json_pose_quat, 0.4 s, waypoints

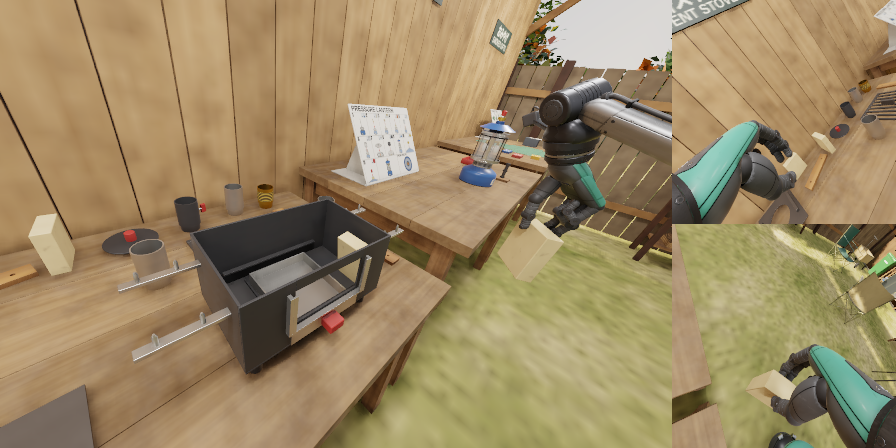R 567 -542 227, 7 19 -98, -38 -90 -20, 24, tips 16 28 124, 23 68 125, 6 67 125, -10 43 56, -22 42 50. L 480 434 322, 48 -1 -88, -88 0 -48, 20, tips 15 -30 124, 24 -64 125, 6 -65 125, -10 -41 66, -21 -39 60. Base. Head -17 6. Camera 285 -27 417, 82 -30 -49, -27 -95 13
{"right": {"position": [0.567, -0.542, 0.227], "rotation": [0.101, -0.975, 0.195, -0.017], "gripper": 0.024, "thumb": [0.016, 0.028, 0.124], "index": [0.023, 0.068, 0.125], "middle": [0.006, 0.067, 0.125], "ring": [-0.010, 0.043, 0.056], "little": [-0.022, 0.042, 0.050]}, "left": {"position": [0.480, 0.434, 0.322], "rotation": [0.170, -0.684, 0.687, -0.177], "gripper": 0.020, "thumb": [0.015, -0.030, 0.124], "index": [0.024, -0.064, 0.125], "middle": [0.006, -0.065, 0.125], "ring": [-0.010, -0.041, 0.066], "little": [-0.021, -0.039, 0.060]}, "base": [0.000, 0.000, 0.000], "head": [-0.301, 0.099]}

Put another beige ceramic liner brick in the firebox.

{"right": {"position": [0.567, -0.485, 0.265], "rotation": [0.108, -0.983, 0.148, -0.014], "gripper": 0.009, "thumb": [0.019, 0.064, 0.108], "index": [0.022, 0.048, 0.118], "middle": [0.005, 0.047, 0.116], "ring": [-0.011, 0.043, 0.056]}, "left": {"position": [0.479, 0.434, 0.322], "middle": [0.006, -0.064, 0.125]}, "base": [0.000, 0.000, 0.001]}
